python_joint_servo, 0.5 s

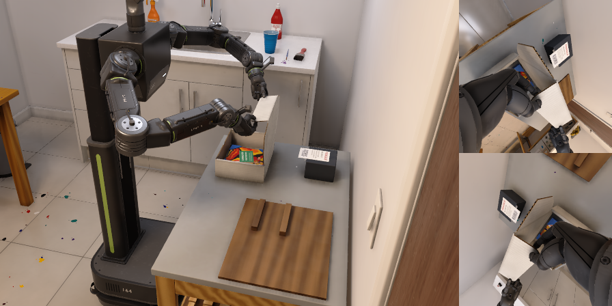R joints 56 61 -64 115 88 -40 142, 517 -101 1065, 28 96 -1, 26 -8 -96, 0, tips 11 34 101, 14 47 104, 5 38 53, -9 36 47, -18 35 43. L joints 68 62 -78 114 95 -34 139, 519 102 1065, 26 -96 0, -27 -8 96, 0, tips 11 -34 101, 14 -47 104, 5 -38 53, -9 -36 47, -18 -35 43. Torso joints 779. Base. Camera 735 -1486 1763, -19 84 -51, 97 23 2
right.servo_j([0.976, 1.057, -1.119, 2.007, 1.543, -0.695, 2.471])
right.gripper.move(0.000)
right.move_thumb(0.011, 0.034, 0.101)
right.move_index(0.014, 0.047, 0.104)
right.move_middle(0.005, 0.038, 0.053)
right.move_ring(-0.009, 0.036, 0.047)
right.move_little(-0.018, 0.035, 0.043)
left.servo_j([1.179, 1.085, -1.364, 1.987, 1.649, -0.595, 2.421])
left.gripper.move(0.000)
left.move_thumb(0.011, -0.034, 0.101)
left.move_index(0.014, -0.047, 0.104)
left.move_middle(0.005, -0.038, 0.053)
left.move_ring(-0.009, -0.036, 0.047)
left.move_little(-0.018, -0.035, 0.043)
torso.move(0.779)
base.move(0.000, 0.000, 0.000)

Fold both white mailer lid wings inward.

right.servo_j([0.991, 1.079, -1.068, 1.949, 1.788, -0.812, 2.345])
right.gripper.move(0.016)
right.move_thumb(0.013, 0.018, 0.105)
right.move_index(0.013, 0.060, 0.106)
right.move_middle(0.005, 0.036, 0.059)
right.move_ring(-0.009, 0.034, 0.052)
right.move_little(-0.018, 0.033, 0.047)
left.servo_j([1.178, 1.105, -1.298, 1.922, 1.916, -0.732, 2.260])
left.gripper.move(0.016)
left.move_thumb(0.012, -0.019, 0.104)
left.move_index(0.012, -0.060, 0.105)
left.move_middle(0.005, -0.037, 0.057)
left.move_ring(-0.009, -0.034, 0.053)
left.move_little(-0.018, -0.033, 0.046)
